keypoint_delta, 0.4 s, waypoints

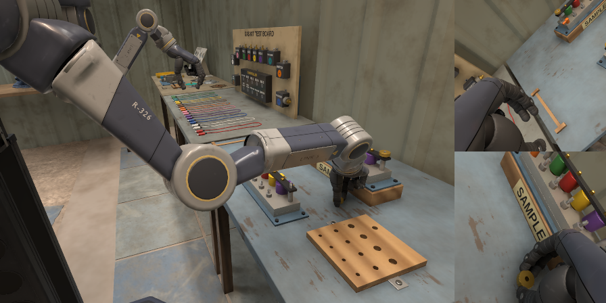R 263 409 587, 0 100 0, 52 0 86, 18, tips 14 29 124, 24 61 126, 6 62 125, -10 40 62, -21 40 56. L -138 171 962, 0 100 0, -99 0 -16, 32, tips 15 -23 124, 23 -71 126, 6 -70 125, -10 -41 66, -21 -39 59. Base. Camera 425, -2 41 91, 100 5 0

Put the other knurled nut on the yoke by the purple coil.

R491443499511499511490499488t501511497i499493498m500496498r500500496l500500497 L500500500495499499504500500t500500500i500499500m500499500r500500500l500500500 B500500500
